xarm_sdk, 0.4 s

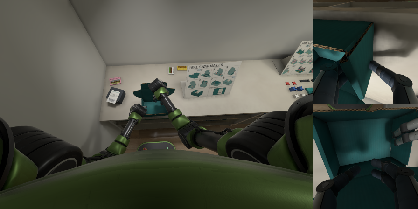R 491 -39 112, 6 23 -97, -2 97 23, 20, tips 0 -19 145, 12 19 146, -12 18 146. L 455 94 37, 41 -30 -86, 12 95 -28, 10, tips 0 14 144, 12 -14 145, -12 -12 144. Base. Camera 91 -3 978, 39 -2 -92, -6 -100 0
right.set_servo_cartesian([491.0, -39.3, 111.6, 166.7, 3.6, -179.4])
right.set_gripper_position(137)
right.move_thumb(0.0, -19.0, 144.8)
right.move_index(11.5, 18.7, 146.1)
right.move_middle(-11.5, 18.0, 146.1)
left.set_servo_cartesian([455.5, 93.9, 37.0, -162.0, 25.0, -179.4])
left.set_gripper_position(68)
left.move_thumb(0.0, 14.2, 144.4)
left.move_index(11.5, -13.6, 145.0)
left.move_middle(-11.5, -12.4, 144.3)
base.move(0.0, 0.0, 0.0)

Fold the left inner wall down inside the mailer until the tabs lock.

right.set_servo_cartesian([500.2, 58.1, 104.4, 175.4, 1.8, -179.5])
right.set_gripper_position(160)
right.move_thumb(0.0, -20.4, 145.6)
right.move_index(11.5, 19.8, 147.0)
right.move_middle(-11.5, 19.3, 146.8)
left.set_servo_cartesian([453.6, 94.4, 32.9, -162.0, 24.7, -179.5])
left.set_gripper_position(0)
left.move_thumb(0.0, 10.3, 143.5)
left.move_index(11.5, -7.0, 142.8)
left.move_middle(-11.5, -4.5, 141.2)
